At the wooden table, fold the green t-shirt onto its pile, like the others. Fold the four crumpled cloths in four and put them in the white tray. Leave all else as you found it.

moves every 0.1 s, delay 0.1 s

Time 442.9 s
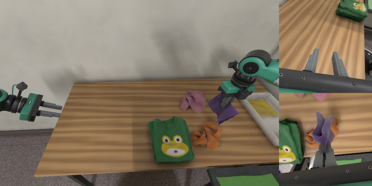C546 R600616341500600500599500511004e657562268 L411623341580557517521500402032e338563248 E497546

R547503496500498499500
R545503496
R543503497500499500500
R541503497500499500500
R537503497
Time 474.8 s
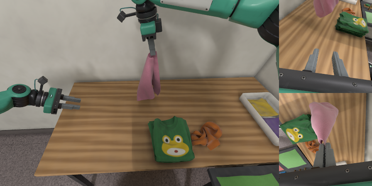C546 R511569372521598500507498600002e581522327 L433620350587546518521500402032e343568262 E497546

R467499492500495499500 L517497506
R471499493500496499500 L514498505501499498500
R476499493499496500500e474498502 L513497504501499498500
R481499494499496500500e478494499 L510498502501500497500
R487499496500496500500e483492498 L508497501
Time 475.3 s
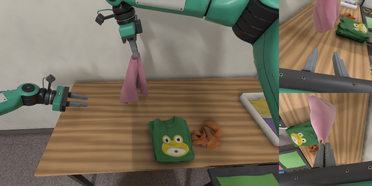C546 R496569369523597500500500600002e568520328 L440620353589542519521500402035e344570266 E497546

R493499497500496499500e487493498 L505498501501500498500e502508503
R497498498e492496499
L502500499
R501499499500499500500
hold
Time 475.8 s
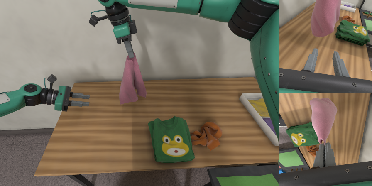C546 R493570368524597501496500600002e565518328 L442620353589540519521500402035e345572266 E497546

hold
hold
hold
R503499499
hold
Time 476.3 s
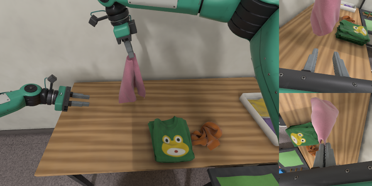C546 R494570368524597501495500600002e565518328 L442620353589540519521500402035e345572266 E497546

hold
hold
hold
hold
hold
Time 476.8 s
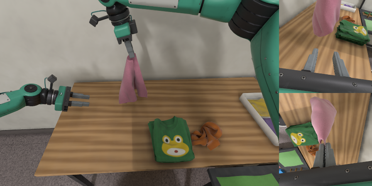C546 R494570368524597501495500600002e565518328 L442620353589540519521500402035e345572266 E497546

hold
hold
hold
hold
hold
